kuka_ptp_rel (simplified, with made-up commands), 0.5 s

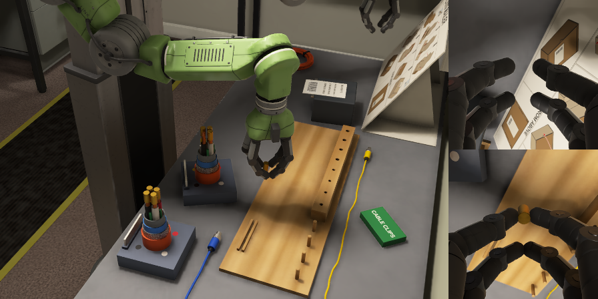R joints -16 -34 61 74 44 -124 16, 389 -108 925, 0 0 -100, 73 69 0, 8, tips 19 -11 147, 18 13 147, -18 7 146, -18 -6 146. L joints 54 38 -28 103 117 151 -81, 354 574 978, 0 0 -100, 82 58 0, 15, tips 18 16 147, 18 -15 147, -18 -15 147, -18 15 147. Torso joints 845. Base. Camera 794 -866 1626, -45 66 -61, 83 56 0

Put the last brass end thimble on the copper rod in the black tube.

R: PTP_REL {A1 -1.33, A2 -3.49, A3 1.43, A4 5.35, A5 3.65, A6 -5.93, A7 -15.61}
R: GRIP(0.0)
L: PTP_REL {A1 -0.01, A2 0.05, A3 -0.04, A4 0.03, A5 -0.07, A6 0.08, A7 -0.06}
L: GRIP(15.2)
